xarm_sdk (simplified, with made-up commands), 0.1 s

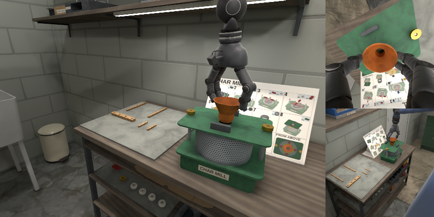R 881 -470 257, 14 -3 -99, 19 98 -1, 86, tips 0 -56 177, 15 51 178, -15 53 178. Base. Camera 351 -758 433, 61 71 -35, 76 -65 1
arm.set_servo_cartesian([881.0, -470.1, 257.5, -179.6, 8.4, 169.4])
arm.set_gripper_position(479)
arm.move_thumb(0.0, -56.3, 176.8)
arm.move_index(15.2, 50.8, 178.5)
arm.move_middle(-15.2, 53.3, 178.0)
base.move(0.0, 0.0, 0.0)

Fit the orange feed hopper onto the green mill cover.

arm.set_servo_cartesian([880.6, -469.8, 254.6, -179.6, 8.5, 169.4])
arm.set_gripper_position(398)
arm.move_thumb(0.0, -50.2, 176.7)
arm.move_index(15.2, 46.6, 178.4)
arm.move_middle(-15.2, 47.7, 178.0)
base.move(0.1, -0.1, 0.0)
